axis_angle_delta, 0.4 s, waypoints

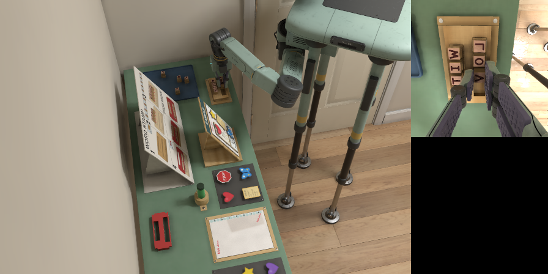R 465 193 852, 0 0 -100, -81 -59 0, 15. Base. Camera -167 1501 2316, 30 -54 -79, -90 -43 -5

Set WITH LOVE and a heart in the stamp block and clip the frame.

position: 0.1 -0.2 -0.8; gripper: 0.9
base: 0.0 0.0 0.0
